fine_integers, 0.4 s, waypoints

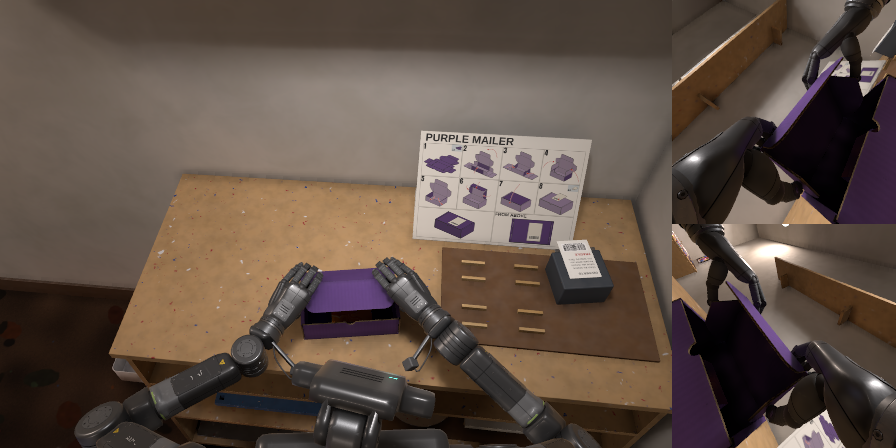R 517 -91 139, 79 29 -54, 31 58 75, 61, tips 15 9 124, 21 85 125, 4 85 125, -13 86 122, -27 85 110. L 511 94 139, 80 -24 -55, -35 55 -76, 61, tips 16 -9 124, 21 -86 125, 4 -85 125, -12 -86 122, -27 -88 109. Base. Camera -202 -14 1241, 63 3 -77, -1 -100 -5
51713,-9120,13929,8515,21059,8260,6063,1540,926,12425,2101,8475,12487,426,8503,12526,-1269,8629,12165,-2715,8527,11030,51126,9369,13889,-9223,20677,-7980,6134,1594,-891,12414,2111,-8566,12531,402,-8484,12481,-1235,-8596,12185,-2735,-8773,10915,0,0,0

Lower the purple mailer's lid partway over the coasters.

50923,-10312,11659,5899,21464,7953,6168,1610,806,12427,2106,8425,12486,430,8518,12475,-1270,8612,12164,-2808,8883,10886,50179,10340,11563,-6614,21144,-7656,6117,1556,-890,12416,2117,-8505,12537,405,-8431,12496,-1233,-8612,12186,-2745,-8819,10852,7,7,2
